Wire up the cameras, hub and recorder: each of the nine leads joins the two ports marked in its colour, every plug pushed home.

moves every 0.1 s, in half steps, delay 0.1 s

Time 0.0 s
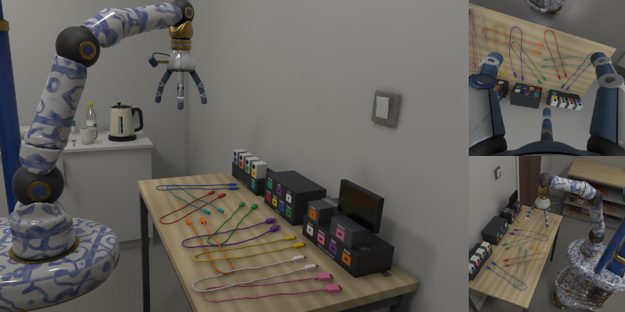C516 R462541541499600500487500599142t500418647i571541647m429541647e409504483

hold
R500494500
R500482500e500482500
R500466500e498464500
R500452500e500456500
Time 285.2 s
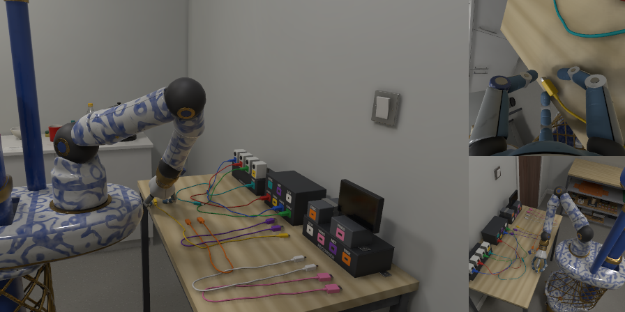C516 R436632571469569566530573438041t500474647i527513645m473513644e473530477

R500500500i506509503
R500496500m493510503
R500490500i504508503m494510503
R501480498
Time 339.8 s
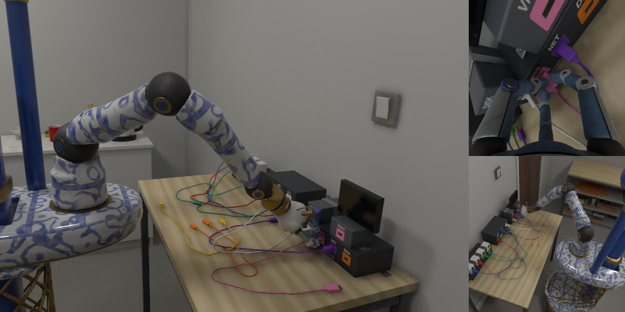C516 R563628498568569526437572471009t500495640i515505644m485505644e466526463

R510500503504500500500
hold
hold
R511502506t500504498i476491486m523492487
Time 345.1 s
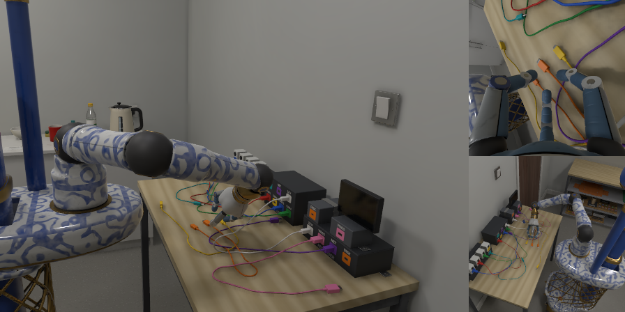C516 R494625522458571557542571443037t500474647i523513647m477513646e460554439

R477510526500498500500
R467518537
R464524540500498500500e508512506
R474528529
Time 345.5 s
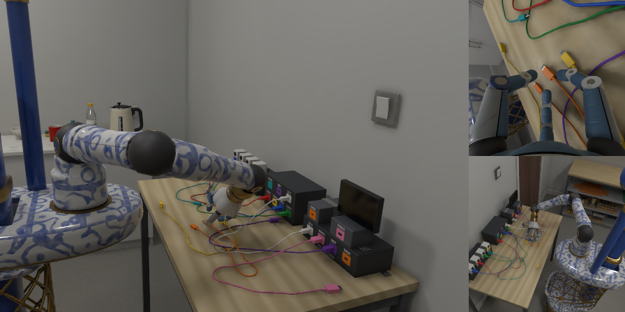C516 R488628529457571556543571444037t500474647i523513647m477513646e461554440

R488528514
R497520505
R497514501
Ri503506501
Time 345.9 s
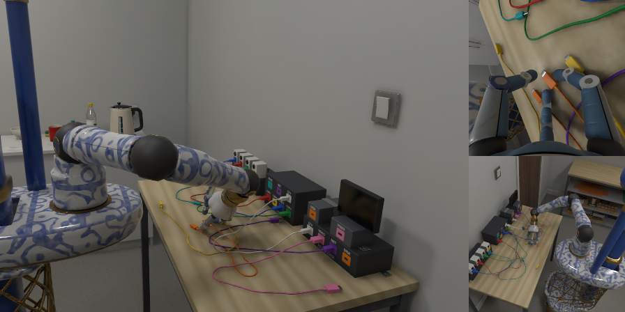C516 R486633532457571556544571444033t500474647i520507645m478512646e462557441

Ri504508502m499502501
Ri504508502m498504502
R502504501i505508502m498505502
Ri505509502m498506502
R502506501500502500500i506509503m497506502
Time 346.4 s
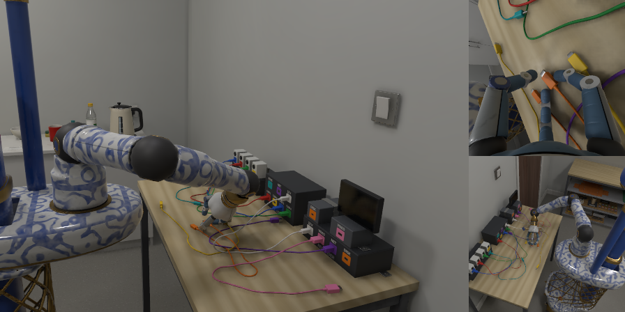C516 R486633532457571556543571444033t500474647i520510645m478510645e462557441

Rt500503500i501505502m501504502
R502508501t500509500i495500502m506500501
R502510501t500512500i492497502m510497501
Rt500513500i491497501m511498501
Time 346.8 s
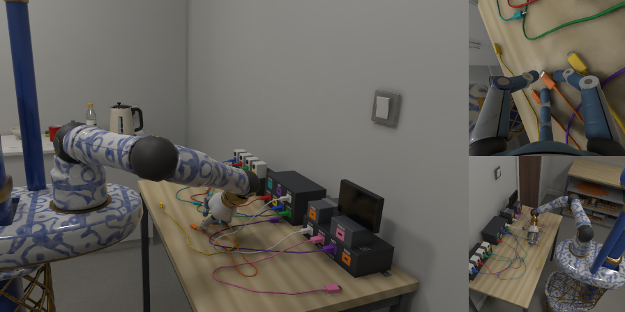C516 R486633532457571556543571444026t500479647i519508646m480508646e462557441

R500508500t500502499i498503500m502503500
Rt500504497i494501497m506501497
Rt500506495i488498494m511498494
Rt500511494i484496492m516496492
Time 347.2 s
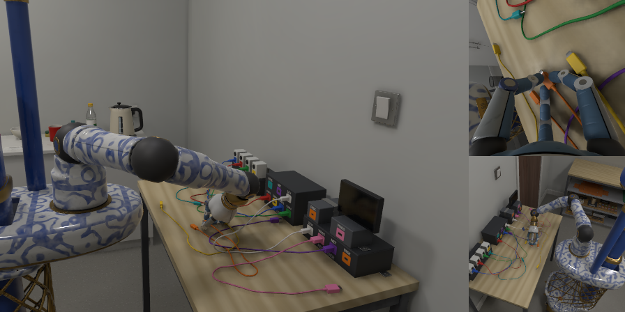C516 R486634532457571556543571444013t500487645i515504645m485504645e462558441

hold
R500498500t500504498m515497493
R500490500
R502476501
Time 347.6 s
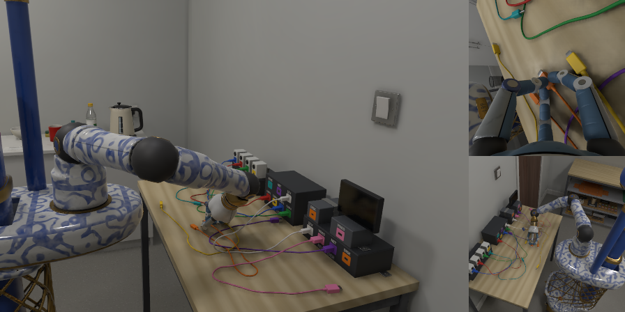C516 R486634532457571556543571444007t500494641i514502644m486503644e462557441

R500464500t500501500e492484494
R500464500
R500470500i485497492
R500482500
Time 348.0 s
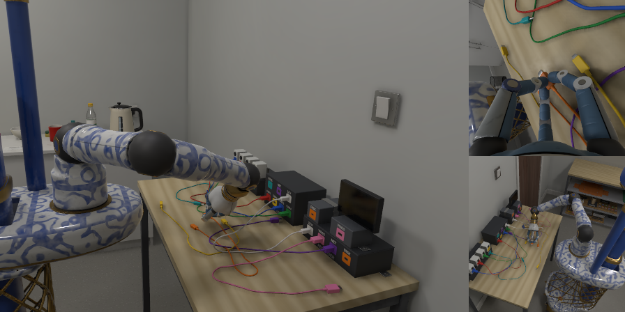C516 R486627532458571556543571444007t500494642i514502644m486503644e461554440

hold
Rm516497492
hold
R500498500500502500500
R505492494500506500500i484498492
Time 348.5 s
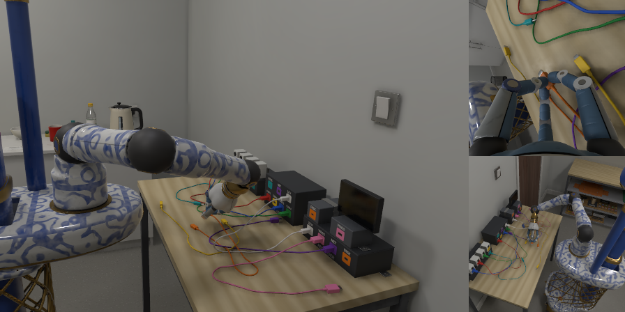C516 R486626532457571556543571444007t500494642i514502644m486503644e461553440

R515484485500510500500
R529474470502520501500
R544468455502532501500e463488467
R558472440500542500500m516498492e456486463
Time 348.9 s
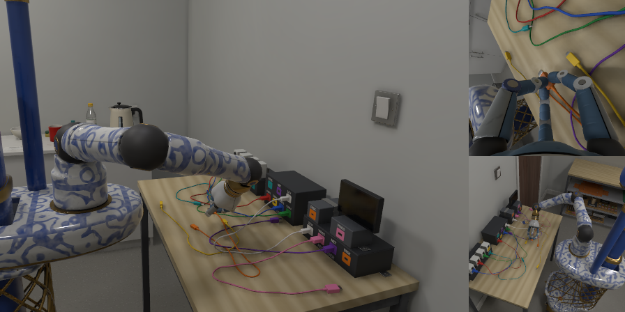C516 R491621527464570562536571439007t500494642i514503644m486503644e458550438

R568480430500550500500e453486464
R576486424502554501500e454490467
R577490421503556499500e455494470
R579492422501558498500e459494474
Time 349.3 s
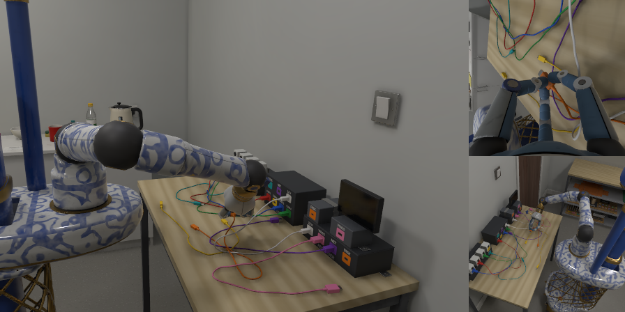C516 R507617512489569571510572431007t500494642i514503644m486503644e448548430

R579492422501558498500e465492480
R577494421501558498500e473488486
R577494421501558498500e477480492
R578490424499558497500e485476499
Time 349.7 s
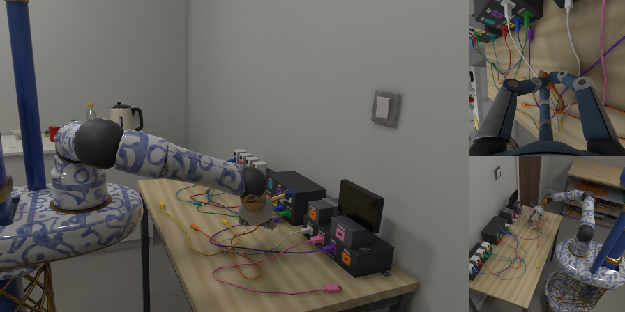C516 R525615494521569570480573434007t500494642i513503644m486503644e440546425

R580492424498558499500e494476503
R580490424501558498500m517498492
R580492424499558497500
R580490424499558497500i484498492
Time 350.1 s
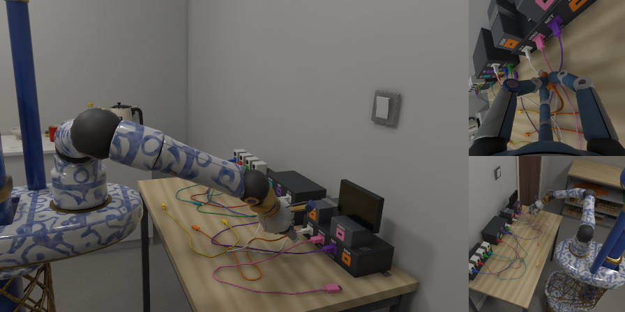C516 R546614474551568553452573452007t500494642i513503644m486503644e440540427

R577490430499556497500
R565494441499548497500
R549500458497536496500
R530520486498522499500
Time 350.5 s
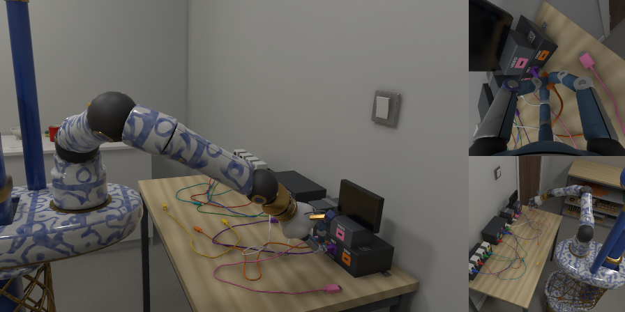C516 R559613462565567534440574470007t500494642i513503644m486503644e445534432

R511542513498510499500
R506556528
R509558534
R520548531m517499492
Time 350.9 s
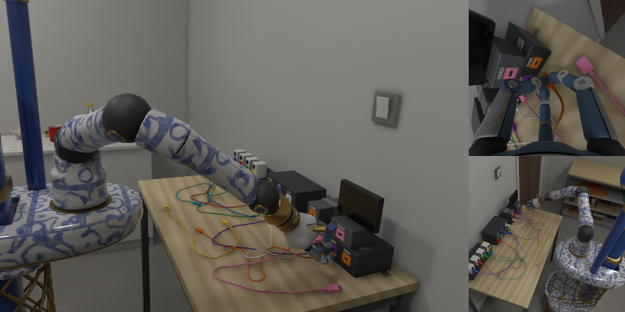C516 R563622465568567529438574474007t500494642i513503644m486503644e450536436

R527530526
R524516519
R517506511
R509502505t500499500
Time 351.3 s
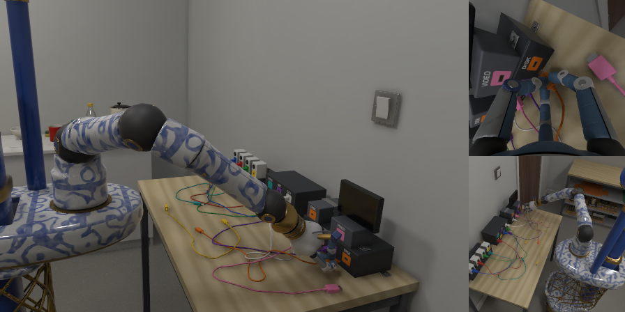C516 R568628470568567529438574474007t500494642i513503644m486503644e457541440

R504500502i483498492m518498491
hold
Rt500501500
hold
hold
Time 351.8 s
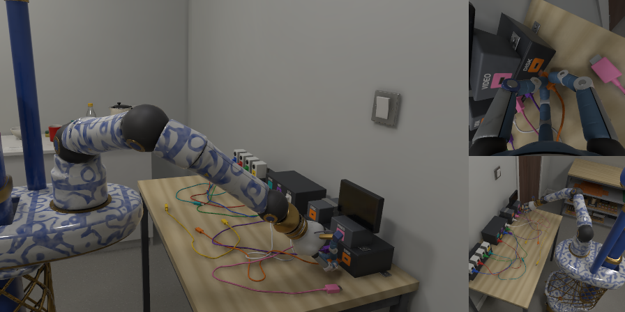C516 R568628470568567529438574474007t500494642i513503644m486503644e458541441

R504498500
R509498500
R512498502
R512498504
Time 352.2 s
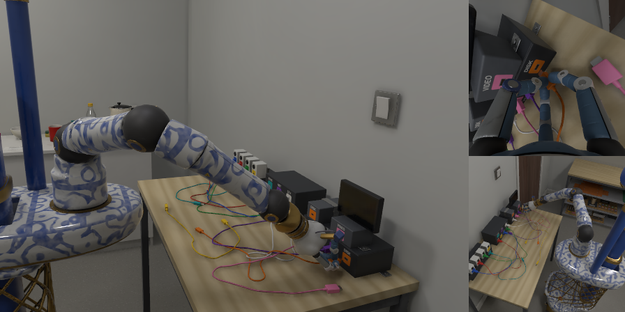C516 R569628470568567529438574474007t500494642i513503644m486503644e458542441

R512498504m518499491
R512500504
R510500503t500499500e503512499
R510498503e503512499
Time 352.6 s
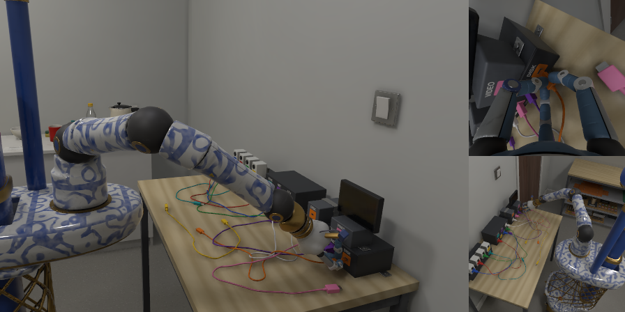C516 R572628471568568529438574474007t500494642i514503644m486504644e460543443

R512500504e505510503
R512500506t500502499i486496493m514495493e508506506
Re505500507
hold
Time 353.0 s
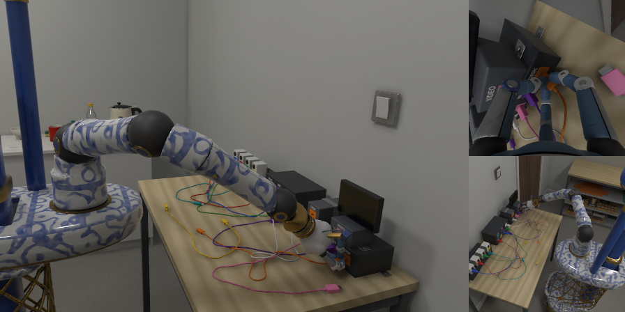C516 R573628471568568529437574474007t500494642i514504645m486505644e461544443

hold
hold
R509500505508498502500t500502498i484494491m517494491
R512500504513498505500i483494491
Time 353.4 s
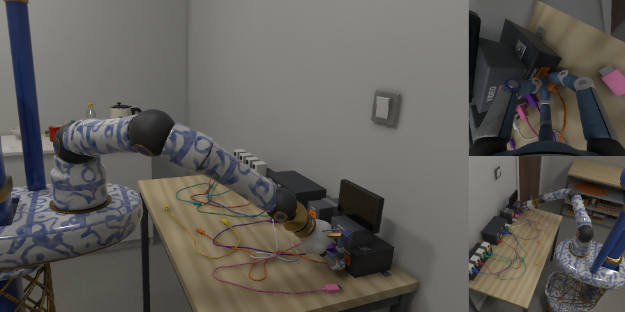C516 R573628471568568529437574474007t500495641i513504644m486504644e461544443

R509500505504500500500t500502499
R508500506489500494500m518494491
R505500507482500491500
R506500505484502492500m518495491
